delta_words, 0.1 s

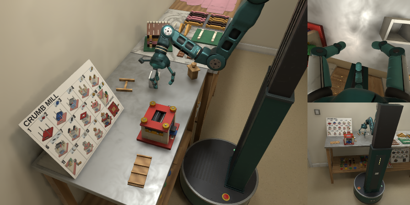R 35 736 923, 7 99 -15, 61 8 79, 75, tips 0 -46 152, 40 23 152, -40 23 153. Base. Camera 1700, 0 69 72, 100 0 0

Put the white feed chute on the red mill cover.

R left 9 up 3 away 21 tipaway 6 ccw 6 tipleft 3 open 1t500500500i500499500m500500500 B500500500
